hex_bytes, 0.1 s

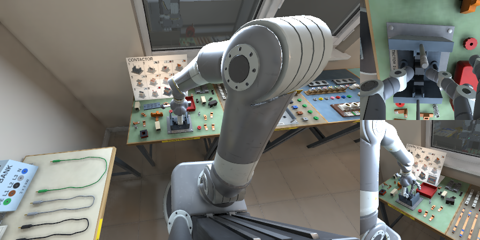R -5 635 443, 0 100 2, -11 -2 99, 21, tips 0 -23 176, 30 95 176, 0 21 178, -30 95 176. Base. Head -3 56. Camera 703, 0 83 56, 100 0 0

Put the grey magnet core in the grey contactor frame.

80680670A7FE8007F2D8E80080080080086D7C680080080080086D7C6800800800800800
